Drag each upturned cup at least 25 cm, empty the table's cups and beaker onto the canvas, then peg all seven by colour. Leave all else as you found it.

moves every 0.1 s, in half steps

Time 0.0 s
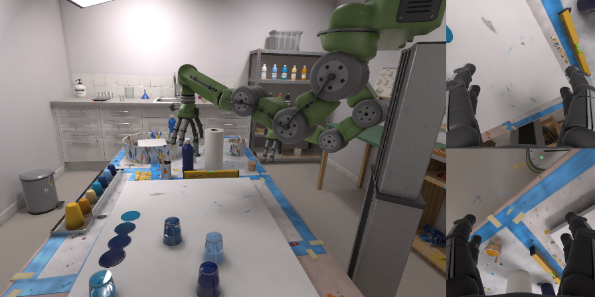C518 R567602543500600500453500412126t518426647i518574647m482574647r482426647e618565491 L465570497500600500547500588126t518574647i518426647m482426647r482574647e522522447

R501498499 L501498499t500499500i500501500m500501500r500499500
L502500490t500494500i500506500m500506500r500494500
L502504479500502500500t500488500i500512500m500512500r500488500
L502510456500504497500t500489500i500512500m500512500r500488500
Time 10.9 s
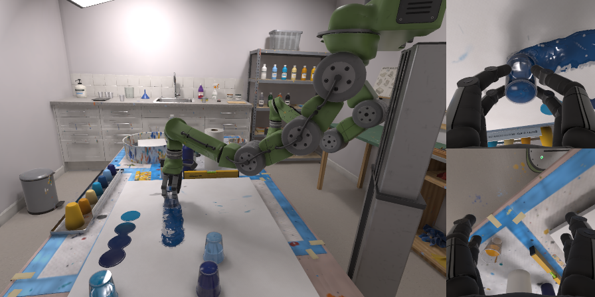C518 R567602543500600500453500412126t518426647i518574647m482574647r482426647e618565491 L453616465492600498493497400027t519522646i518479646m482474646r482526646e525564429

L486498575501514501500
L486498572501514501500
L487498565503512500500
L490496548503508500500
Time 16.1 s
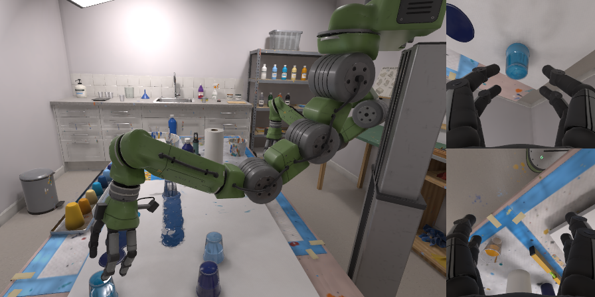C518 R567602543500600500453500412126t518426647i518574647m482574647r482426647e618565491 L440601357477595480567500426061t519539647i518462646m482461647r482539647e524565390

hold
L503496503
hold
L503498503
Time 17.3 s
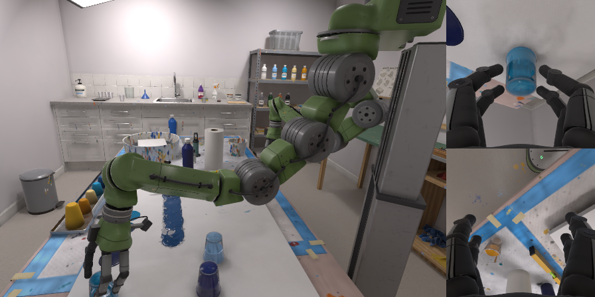C518 R567602543500600500453500412126t518426647i518574647m482574647r482426647e618565491 L435615355478595479567500426049t519533646i518468646m482467647r482533647e523566390

L500512497r500501500
hold
Li500498500
hold
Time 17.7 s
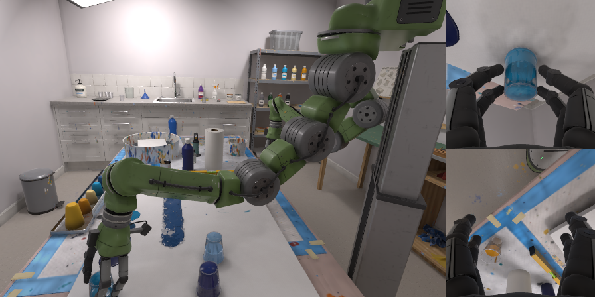C518 R567602543500600500453500412126t518426647i518574647m482574647r482426647e618565491 L435616355477595479567500426049t519533647i518467646m482467647r482533647e523566389

Lt500497500i500503500m500503500r500497500
Lt500495500i500505500m500505500r500495500
Lm500505500r500495500
Lt500495500i500505500m500505500r500495500
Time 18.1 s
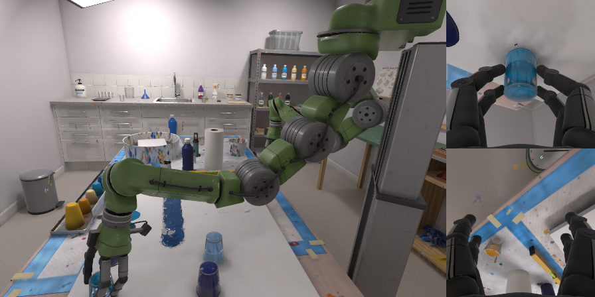C518 R567602543500600500453500412126t518426647i518574647m482574647r482426647e618565491 L435616355477595479567500426042t519529647i518471646m482471647r482529647e523566389

Lt500499500i500501500m500505500r500495500
Li500499500m500505500r500495500
Lm500505500r500495500
Lm500501500r500498500
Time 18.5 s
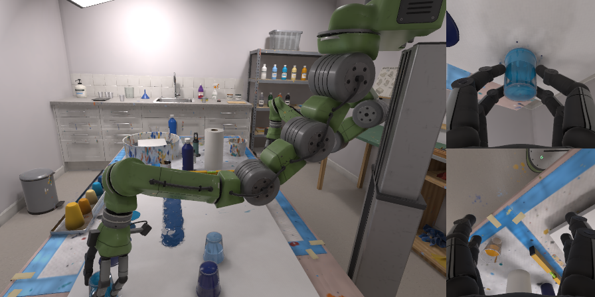C518 R567602543500600500453500412126t518426647i518574647m482574647r482426647e618565491 L435616355477595479567500426043t519529647i518470647m482475647r482525647e523566389

Lt500495499i500506499m500505498r500495498
Lt500492498i500512498m500511497r500490497
Lt500490497i500515496m500515495r500486495
L505496509500502500500t500492498i500511497m500512497r500489497
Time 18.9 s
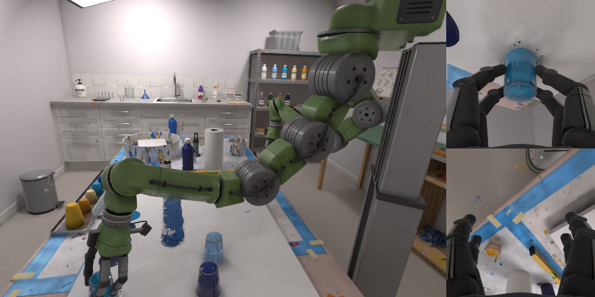C518 R567602543500600500453500412126t518426647i518574647m482574647r482426647e618565491 L435616355477595479567500426038t519527646i518472646m482477646r482523646e523566389

L509496521500504500500t499494499i500508498m500508498r500491498
L516498540499506499500r500492498
L523498556499510499500
L527498569497514500500
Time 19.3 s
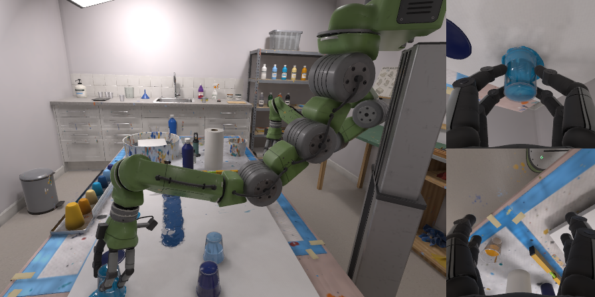C518 R567602543500600500453500412126t518426647i518574647m482574647r482426647e618565491 L437616362477595480564499423038t518527647i518473646m482477646r482523646e526569393

L531498576500514500500
L531498579500516500500t500492498i500510498m500510497r500489497
L531498579500516500500t500491497i500511497m500512496r500488496
L532500577500516500500t500492498i500510498m500510497r500490497
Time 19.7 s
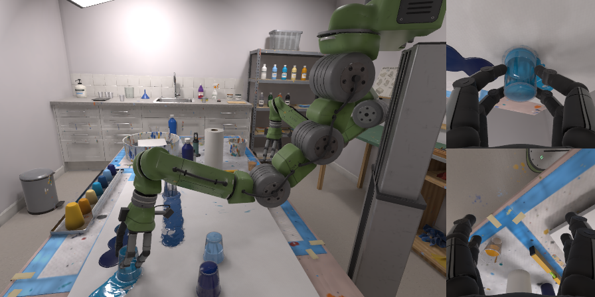C518 R567602543500600500453500412126t518426647i518574647m482574647r482426647e618565491 L443616378474595481555498416038t518527647i518473646m482477646r482523646e534574399

L532498577501516499500t500492498i500512497m500512497r500489497
L531498579501516499500t500491498i500513497r500488497
L529498577501516499500
L531500579500516500500t500493498i500510497m500510497r500490497
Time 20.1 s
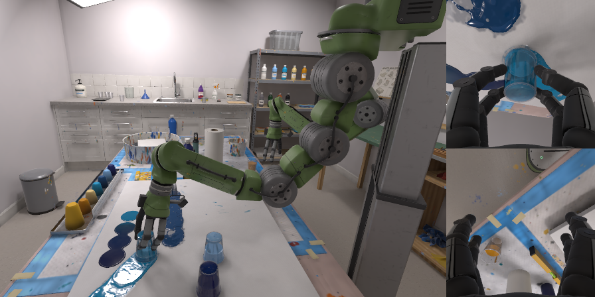C518 R567602543500600500453500412126t518426647i518574647m482574647r482426647e618565491 L449616394473595485545498411037t519526646i518473646m482477646r482523646e541576404

L529500577500518500500t500494498i500509498m500509498r500492498
L532500577501518499500i500508498m500508498
L531498576501518499500
L531498576500520500500i500509498m500509498
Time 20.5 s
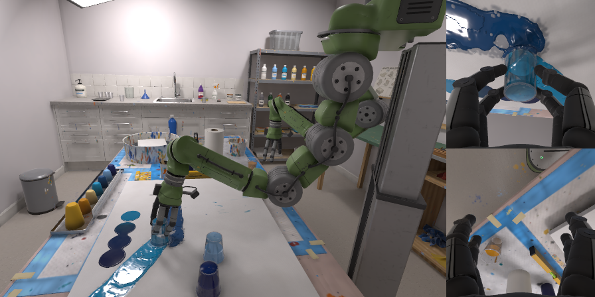C518 R567602543500600500453500412126t518426647i518574647m482574647r482426647e618565491 L455616410471595488533498406038t519527646i518473646m482477646r482523646e547578407

L529500577500522500500
L531498579501522499500
L532498577501520499500
L531498576501520499500
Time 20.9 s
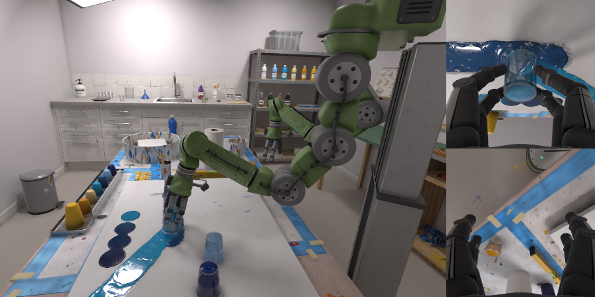C518 R567602543500600500453500412126t518426647i518574647m482574647r482426647e618565491 L461616427470595492519498402038t519527646i518473646m482477647r482523646e551579410

L529500577500520500500
L529500577500520500500
L531498576501522499500
L529498571501520499500
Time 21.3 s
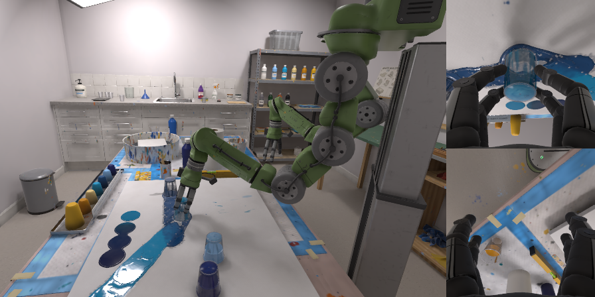C518 R567602543500600500453500412126t518426647i518574647m482574647r482426647e618565491 L467616443470595496504497400038t519527646i518473646m482477647r482523646e553579413

L527498566501518499500
L521500551501514499500
L513498534501510499500
hold
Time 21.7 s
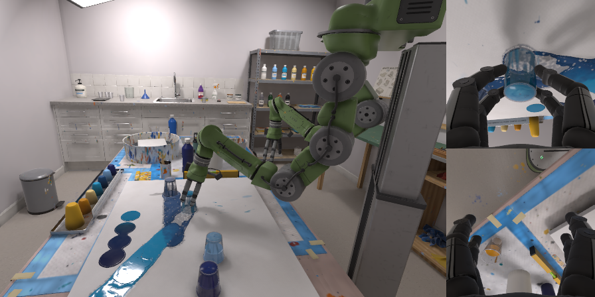C518 R567602543500600500453500412126t518426647i518574647m482574647r482426647e618565491 L471616454470595499494497400038t519527646i518473646m482477647r482523646e553579416

L503498503501502501500
hold
hold
hold
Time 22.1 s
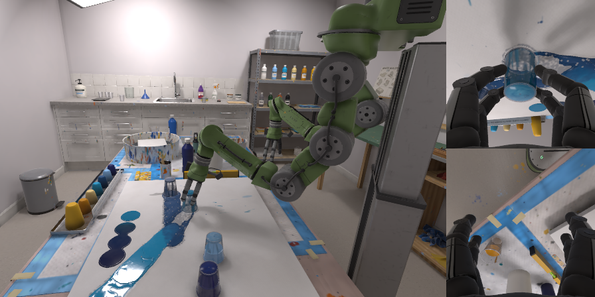C518 R567602543500600500453500412126t518426647i518574647m482574647r482426647e618565491 L472616455470595500493498400038t519527646i518473646m482477647r482523646e553579416

hold
L500500497
hold
L500500497
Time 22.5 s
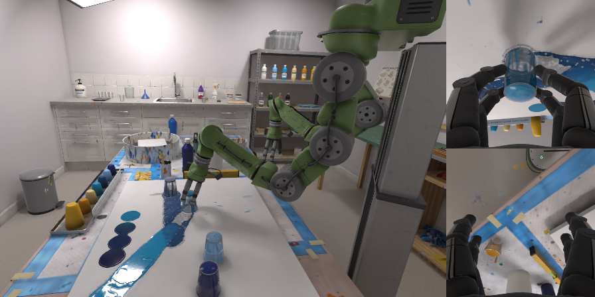C518 R567602543500600500453500412126t518426647i518574647m482574647r482426647e618565491 L471616455470595500493498400038t519527646i518473646m482477647r482523646e553579415

hold
hold
hold
R500492511501504501500t500505500i500495500m500495500r500505500 Lt500497499i500505499m500504499r500496499
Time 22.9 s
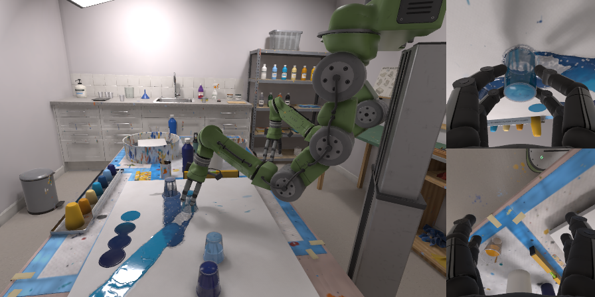C518 R567602543500600500453500412126t518426647i518574647m482574647r482426647e618565491 L471616454470595500493498400038t519527646i518473646m482477647r482523646e553579415

R497484528504508504500t500511500i500489500m500489500r500511500e490490512 Lt500501500i500501500m500501500r500499500
R493472554508514509500t500511500i500489500m500489500r500511500e483480519 Li500499500m500499500r500501500e500498500
R488462575511518512500t500509499i500489499m500489499r500511499e477474531 L501496499t500501500i500498500m500498500r500501500e500502500
R487452590514522512500t500507500i500489500m500489500r500511500 L501484499t500502500i500498500m500498500r500502500e494496503
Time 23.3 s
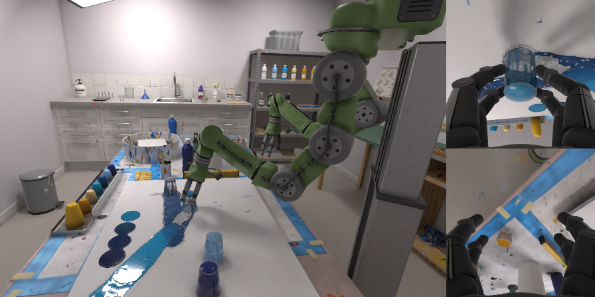C518 R566597554495600505445501416106t518439647i518561647m482561647r482439647e615562495 L471616454470595500493498400041t519528646i518471647m482475647r482525647e553579415

R485448597515524513500t500505500i500489500m500489500r500511500 L499464499t500503500i500497500m500497500r500503500
R485448600515526513500t500506500i500488500m500488500r500512500 L495444489t500508500i500492500m500489500r500511500
R486448602514526514500t500507500i500489500m500489500r500511500 L488430473500498500500t500509500i500491500m500487500r500513500
R486446599515526516500t500508500i500489500m500489500r500511500 L473428446500496503500
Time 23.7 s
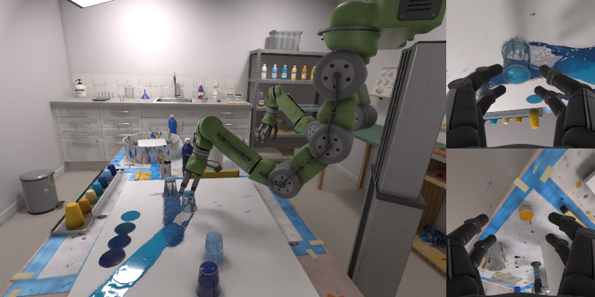C518 R562587575488598515431503428084t518447647i518547647m482547647r482453647e608559507 L470606452469595500493498400055t519536646i518464647m482466647r482533647e551576416

R486446599517526515500t500508500i500495500m500495500r500505500 L459436420500494506500
R485448597517526515500t500508500i500495500m500495500r500505500 L454444406500492506500i500499500
R485448597515526513500t500509500 L453444404501492504500
R485450594515526513500t500501500i500494499m500494499r500506499 L451444403500492506500t499500500
